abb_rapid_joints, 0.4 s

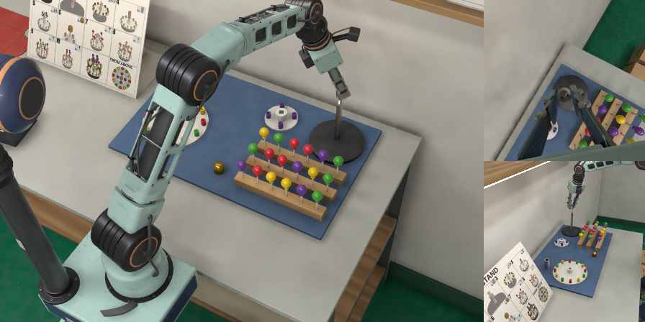R joints 13 33 2 76 -16 55 41, 656 -185 225, 26 -26 -93, -71 -71 0, 26. Torso joints 305. Base. Camera -441 -613 1421, 51 35 -78, 50 -87 -6
MoveAbsJ [12.8,32.9,2.0,75.7,-15.7,54.6,40.8], vmax, fine, tool0;
g_MoveTo 26.1;
Set_torso [305.5];
Set_base [0.0,0.0,0.0];

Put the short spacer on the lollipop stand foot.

MoveAbsJ [12.5,33.0,1.4,79.8,-16.1,50.6,42.0], vmax, fine, tool0;
g_MoveTo 20.5;
